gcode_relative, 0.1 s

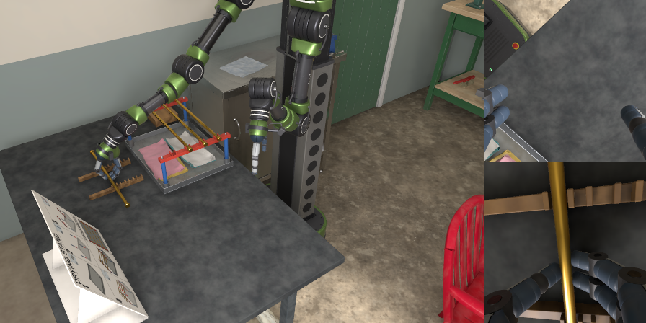R 789 -107 827, 17 0 -99, -99 1 -17, 6, tips 0 -11 145, 12 12 146, -12 12 147. L 404 374 1047, 0 0 -100, 71 71 0, 113, tips 0 66 146, 12 -64 146, -12 -64 147. Base. Camera 1105 1302 1918, -45 -66 -61, -82 57 0

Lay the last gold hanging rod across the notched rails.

T1 G91 G1 X0.0 Y0.3 Z0.8 A0.0 B0.0 C0.0 S0.0
